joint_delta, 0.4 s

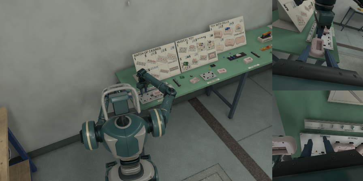R joints 81 34 -73 72 -101 102 6, 556 -234 857, -6 -4 -100, 51 -86 0, 36. L joints 37 -8 -20 91 -129 81 -39, 521 -105 897, 22 -86 -47, -97 -25 0, 49. Torso joints 286. Base. Camera -866 30 2242, 72 -10 -68, -19 -98 -6

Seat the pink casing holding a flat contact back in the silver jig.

R515504495505505504341500 L500500500500500500500494
